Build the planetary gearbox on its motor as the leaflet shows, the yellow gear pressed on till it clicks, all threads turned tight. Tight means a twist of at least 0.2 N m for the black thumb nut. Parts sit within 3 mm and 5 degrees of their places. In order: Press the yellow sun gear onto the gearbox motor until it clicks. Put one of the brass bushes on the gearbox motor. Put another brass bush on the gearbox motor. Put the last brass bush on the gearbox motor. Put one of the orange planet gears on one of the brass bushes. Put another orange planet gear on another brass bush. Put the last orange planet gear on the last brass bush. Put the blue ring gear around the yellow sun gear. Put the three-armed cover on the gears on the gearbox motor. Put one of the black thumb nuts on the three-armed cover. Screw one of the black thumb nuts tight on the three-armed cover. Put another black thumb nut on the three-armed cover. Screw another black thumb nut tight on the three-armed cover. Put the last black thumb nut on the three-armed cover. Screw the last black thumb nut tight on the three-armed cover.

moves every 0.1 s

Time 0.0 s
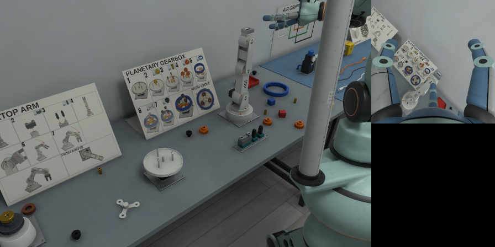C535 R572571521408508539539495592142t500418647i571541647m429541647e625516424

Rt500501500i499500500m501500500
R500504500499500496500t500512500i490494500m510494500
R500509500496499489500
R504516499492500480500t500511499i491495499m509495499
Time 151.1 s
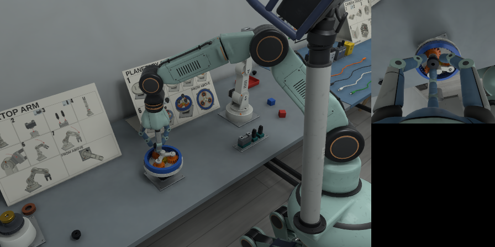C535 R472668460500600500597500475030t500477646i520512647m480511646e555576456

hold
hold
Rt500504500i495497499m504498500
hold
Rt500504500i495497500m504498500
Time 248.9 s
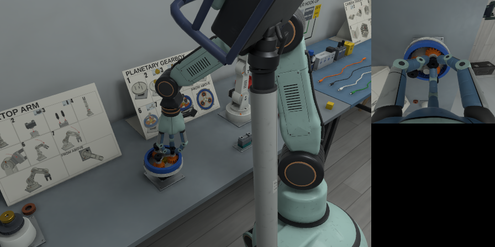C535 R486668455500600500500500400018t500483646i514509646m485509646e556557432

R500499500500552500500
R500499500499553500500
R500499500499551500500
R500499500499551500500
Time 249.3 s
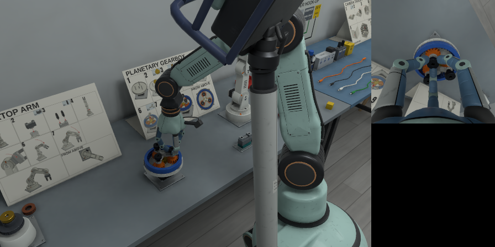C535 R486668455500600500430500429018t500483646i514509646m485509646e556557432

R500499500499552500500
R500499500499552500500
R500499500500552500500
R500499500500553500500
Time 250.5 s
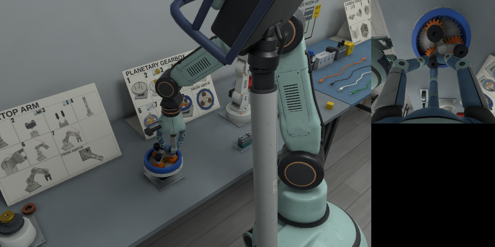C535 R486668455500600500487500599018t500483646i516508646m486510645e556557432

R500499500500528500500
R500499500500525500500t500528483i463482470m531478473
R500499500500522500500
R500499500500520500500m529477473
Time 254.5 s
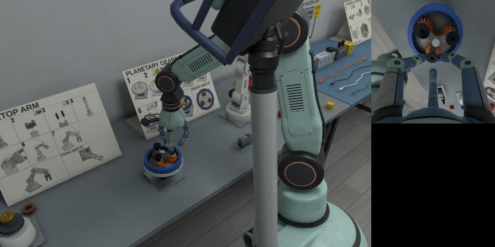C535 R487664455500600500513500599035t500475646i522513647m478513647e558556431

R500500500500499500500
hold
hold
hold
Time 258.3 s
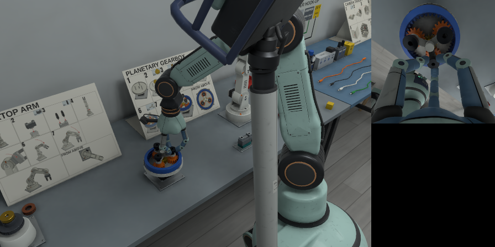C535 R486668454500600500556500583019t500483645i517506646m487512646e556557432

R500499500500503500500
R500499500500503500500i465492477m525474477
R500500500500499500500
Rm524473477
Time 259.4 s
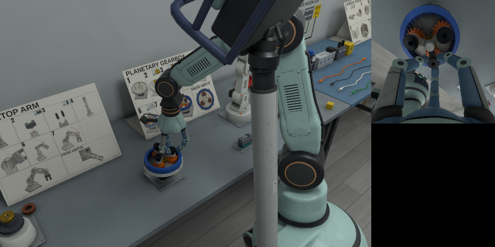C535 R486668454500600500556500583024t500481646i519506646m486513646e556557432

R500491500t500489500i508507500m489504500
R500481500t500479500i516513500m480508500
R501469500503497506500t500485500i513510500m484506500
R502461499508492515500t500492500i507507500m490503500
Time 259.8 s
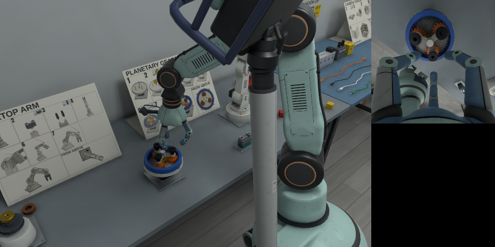C535 R486658455493600503554501584058t500463646i532517646m469519646e562555430

R506457497512489522500t500499501
R508456496514488524500
R511463496513490521500
R513476494510493515500
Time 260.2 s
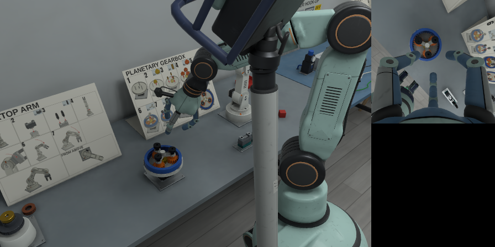C535 R489640453460590518539499592059t500462647i532519646m467519646e590553420

R511488495507495510500
R506496497
hold
R499500500
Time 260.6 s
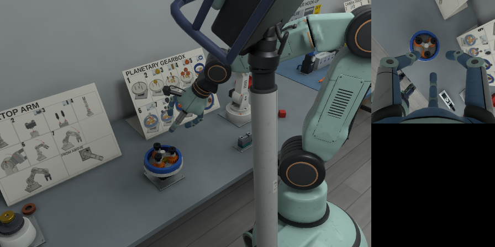C535 R491638452454587521536497593059t500462647i532519646m467519646e599554418

hold
hold
hold
hold
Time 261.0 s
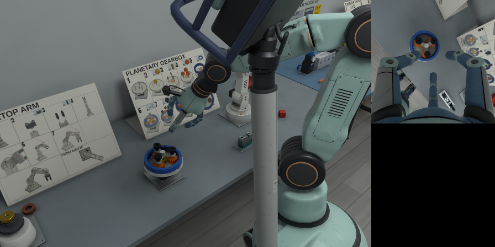C535 R491638452454587521536497593059t500462647i532519646m467519646e599554418

hold
hold
hold
hold
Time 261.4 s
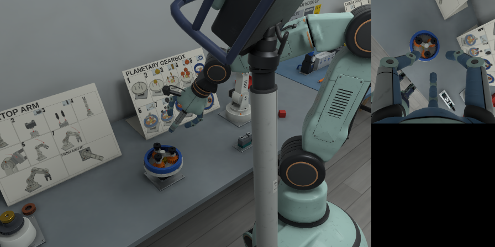C535 R491638452454587521536497593059t500462647i532519646m467519646e599554418

done
